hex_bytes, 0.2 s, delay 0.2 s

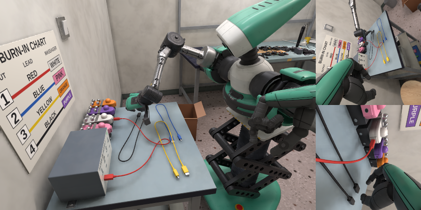R -121 448 744, 10 72 69, -99 0 14, 14, tips 15 27 124, 16 67 125, 6 44 75, -10 40 66, -22 39 59. L 200 245 261, -36 91 -22, 56 1 -83, 14, tips 15 -27 124, 15 -68 126, 6 -44 74, -10 -41 66, -22 -39 60. Base. Camera 489, -2 49 87, 100 4 0

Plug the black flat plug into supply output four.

8407F884E8167FC813D7C800800800800800800800800800800800800800800800800800800800800800DB3800800800800800800800800800800800800800800800800800800
